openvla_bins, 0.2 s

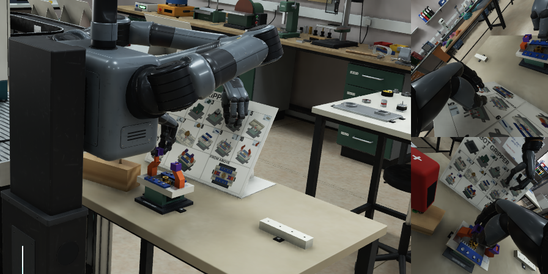R -137 35 1821, -10 96 28, 64 -15 75, 18, tips 16 28 124, 25 63 124, 6 62 124, -14 43 56. L 78 -49 1970, -8 95 29, -44 -30 85, 19, tips 17 -29 123, 25 -64 125, 6 -64 125, -13 -41 67. Base. Camera 734, 8 -95 -29

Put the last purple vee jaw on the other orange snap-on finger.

128 129 129 130 129 130 9 128 128 128 128 128 128 128 128 128 128 128 128 128 128 128 128 128 128 50 128 128 128 128 128 128 128 128 128 128 128 128 128 128 128
